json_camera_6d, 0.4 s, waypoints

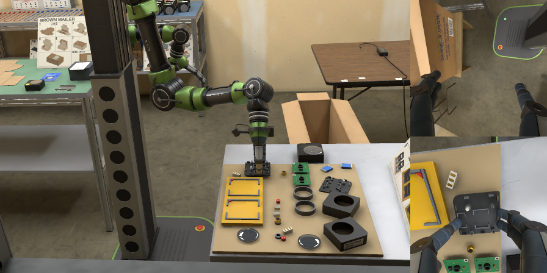R 174 89 1572, 7 89 45, 12 -46 88, 61, tips 0 -38 145, 12 39 147, -12 39 147. L -75 -227 2197, 39 84 38, -91 30 27, 126, tips 0 75 145, 12 -74 147, -12 -74 147. Base. Camera 1762, -6 -89 -45
{"right": {"position": [0.174, 0.089, 1.572], "rotation": [-0.991, 0.007, 0.134, 0.116, -0.455, 0.883], "gripper": 0.061, "thumb": [0.000, -0.038, 0.145], "index": [0.012, 0.039, 0.147], "middle": [-0.012, 0.039, 0.147]}, "left": {"position": [-0.075, -0.227, 2.197], "rotation": [-0.115, 0.452, -0.885, -0.912, 0.305, 0.274], "gripper": 0.126, "thumb": [0.000, 0.075, 0.145], "index": [0.012, -0.074, 0.147], "middle": [-0.012, -0.074, 0.147]}, "base": [0.000, 0.000, 0.000]}

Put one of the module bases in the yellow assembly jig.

{"right": {"position": [0.155, 0.083, 1.505], "rotation": [-0.877, -0.160, 0.453, 0.475, -0.424, 0.771], "gripper": 0.046, "thumb": [0.000, -0.016, 0.140], "index": [0.012, 0.021, 0.144], "middle": [-0.012, 0.021, 0.144]}, "left": {"position": [-0.075, -0.227, 2.197], "rotation": [-0.115, 0.452, -0.884, -0.912, 0.305, 0.274], "gripper": 0.126, "thumb": [0.000, 0.075, 0.145], "index": [0.012, -0.074, 0.147], "middle": [-0.012, -0.074, 0.147]}, "base": [0.000, 0.000, 0.000]}
